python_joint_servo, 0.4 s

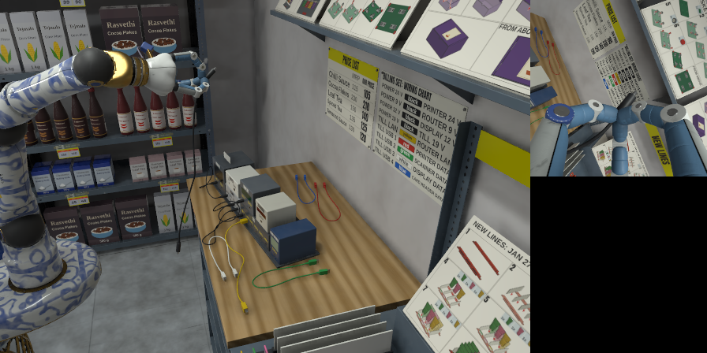R joints 73 11 33 59 54 64 3, 552 -239 1540, 95 18 -26, 29 -82 49, 0, tips 0 -9 134, 5 3 131, -7 6 134. Torso joints 568. Base. Camera 261 -1183 1790, 38 80 -46, 90 -43 -2
arm.servo_j([1.280, 0.192, 0.577, 1.037, 0.940, 1.115, 0.047])
arm.gripper.move(0.000)
arm.move_thumb(0.000, -0.009, 0.134)
arm.move_index(0.005, 0.003, 0.131)
arm.move_middle(-0.007, 0.006, 0.134)
torso.move(0.568)
base.move(0.000, 0.000, 0.000)

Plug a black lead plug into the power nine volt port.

arm.servo_j([1.274, 0.202, 0.581, 1.012, 0.924, 1.120, 0.066])
arm.move_thumb(0.000, -0.001, 0.127)
arm.move_index(-0.002, -0.001, 0.126)
arm.move_middle(0.003, -0.002, 0.125)
torso.move(0.551)
